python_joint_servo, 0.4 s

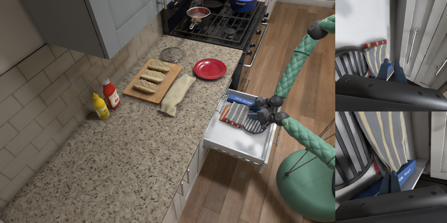R joints 45 28 -115 80 -16 -59 34, 640 -147 65, 74 -4 -67, 67 -4 74, 3. L joints -6 17 -37 95 -33 -32 137, 609 46 183, 83 -19 -53, 50 -20 84, 17. Torso joints 869. Base. Camera 567 1069 1366, 37 -53 -76, -87 -49 -8
right.servo_j([0.780, 0.487, -2.011, 1.389, -0.278, -1.025, 0.593])
right.gripper.move(0.003)
left.servo_j([-0.109, 0.289, -0.643, 1.663, -0.577, -0.555, 2.386])
left.gripper.move(0.017)
torso.move(0.869)
base.move(0.000, 0.000, 0.000)

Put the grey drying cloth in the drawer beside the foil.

right.servo_j([0.778, 0.487, -2.007, 1.387, -0.275, -1.028, 0.595])
right.gripper.move(0.006)
